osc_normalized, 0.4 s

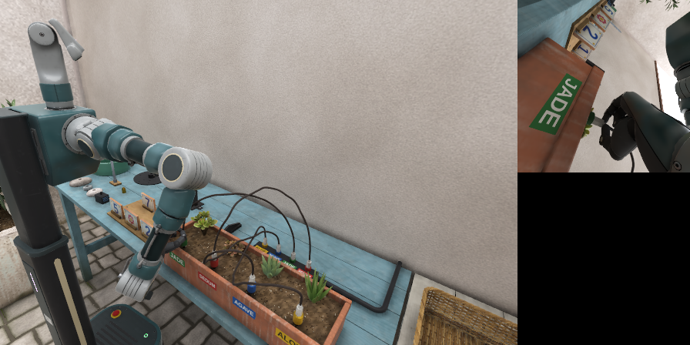R 137 -398 164, 95 -31 4, 30 94 17, 0, tips 13 40 107, 18 56 110, 7 45 63, -10 43 56, -22 42 51. Base. Camera -375 -915 690, 82 42 -40, 48 -88 6

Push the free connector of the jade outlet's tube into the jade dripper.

[-0.072, 0.026, 0.050, 0.046, 0.095, 0.062, 0.40, -0.035, -0.268, 0.087, -0.049, 0.280, 0.089, 0.000, -0.007, 0.059, 0.001, -0.016, 0.046, 0.001, -0.016, 0.049, 0.000, 0.000, 0.000]
